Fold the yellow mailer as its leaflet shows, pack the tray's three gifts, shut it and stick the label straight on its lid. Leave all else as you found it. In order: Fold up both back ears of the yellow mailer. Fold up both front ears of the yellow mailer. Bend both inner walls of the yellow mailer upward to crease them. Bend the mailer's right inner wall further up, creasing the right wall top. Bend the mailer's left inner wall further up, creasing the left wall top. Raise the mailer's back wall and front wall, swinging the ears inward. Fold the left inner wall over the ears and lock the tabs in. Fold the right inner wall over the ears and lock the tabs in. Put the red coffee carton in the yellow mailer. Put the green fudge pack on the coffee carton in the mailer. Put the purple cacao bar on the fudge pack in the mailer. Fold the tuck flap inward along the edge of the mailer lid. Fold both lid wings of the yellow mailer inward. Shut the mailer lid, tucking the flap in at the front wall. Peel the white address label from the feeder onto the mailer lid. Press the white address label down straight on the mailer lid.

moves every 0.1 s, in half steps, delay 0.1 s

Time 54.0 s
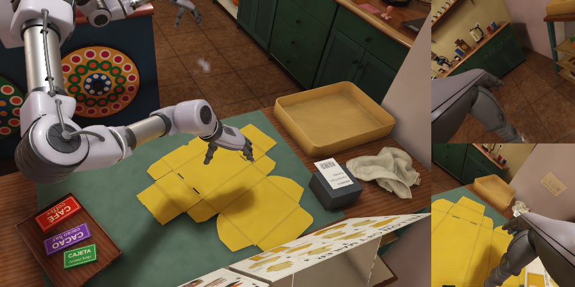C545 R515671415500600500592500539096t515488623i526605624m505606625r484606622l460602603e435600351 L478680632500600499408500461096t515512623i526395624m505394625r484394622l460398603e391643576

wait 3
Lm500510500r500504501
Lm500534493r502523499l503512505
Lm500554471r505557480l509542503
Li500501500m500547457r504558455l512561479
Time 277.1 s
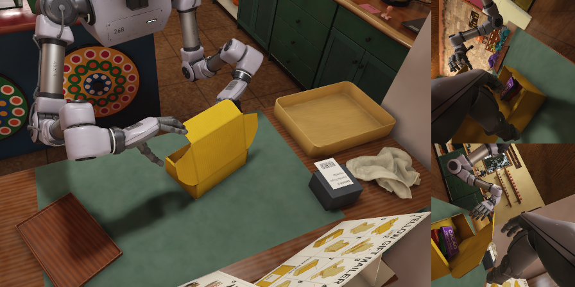C545 R476655407570572502547452574085t515497624i525596625m505597625r485597622l463591608e384670436 L522686474504590456580523555085t515503624i525403626m505404625r485403622l462405607e500688561

R502502486527498511500 L527476536509500538500
R503502481535498515500 L530476533510500539500
R503504481535498515500 L530478530510498539500
R503504481536498514500 L532478521510498539500
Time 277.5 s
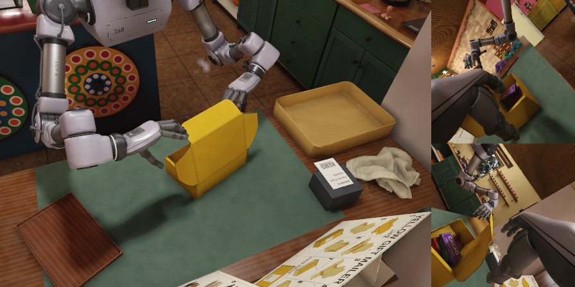C545 R476656405564575517551443564085t515497624i525596625m505597625r485597622l463591608e389667433 L526681481483591462573537557085t515503624i525403626m505403625r485403622l462405607e522677577

R503504481536498514500 L536476511509498538500
R503504481538500515500 L538474505509498538500
R503504481535500515500 L536476505509498535500
R504506484535498515500 L536478508510496536500
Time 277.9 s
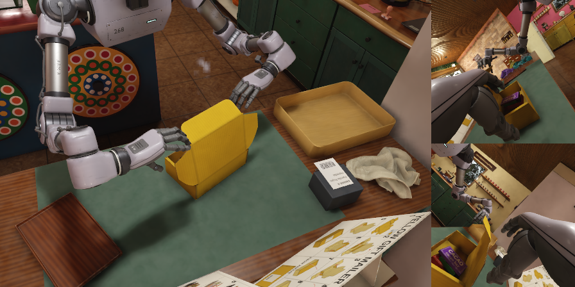C545 R477656402555574537557433548085t515497624i525596625m505597625r485597622l463591608e394664430 L533676483459586468560551561085t515503624i525403626m505403625r485403622l462405607e532669579

R502506483535498515500 L537478507509496538500
R503504481535498515500 L537478507509498538500
R503506481536498514500 L536478503509498538500
R503508481536498514500 L537478483510494536500
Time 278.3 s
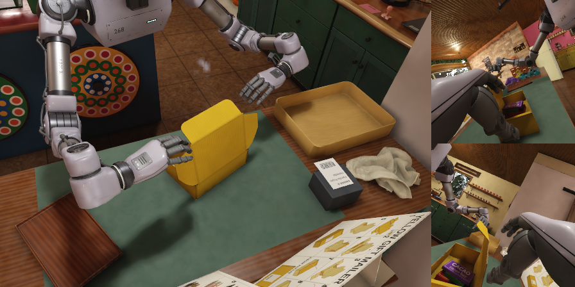C545 R477657399547568557564430531085t515497624i525596625m505597625r485597622l463591608e400661427 L539670485438574472543561566085t515503624i525403626m505403625r485403622l462405607e537666577

R502508483535500515500 L541480458512492535500
R503506481535498515500 L541482446512490535500
R503506481535500515500 L540482444510490534500
R509512487536502514500 L540482447512488535500
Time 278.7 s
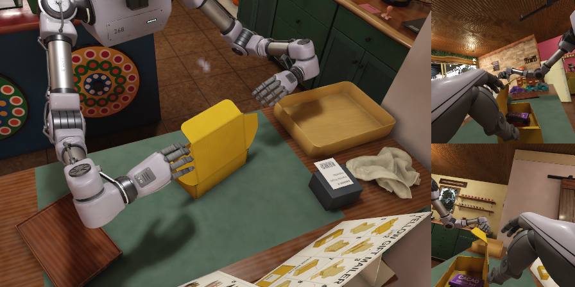C545 R477658396539555573571431514085t515497624i525596625m505597625r485597622l463591608e404656425 L547666477423558473523564573085t515503624i525403626m505403625r485403622l462405607e538666563

R514518488536506514500 L537484447512488535500
R519524491536508514500 L523498445513486533500
R524526492533512514500 L506512440511484532500
R525530496532514513500 L494520441513484531500
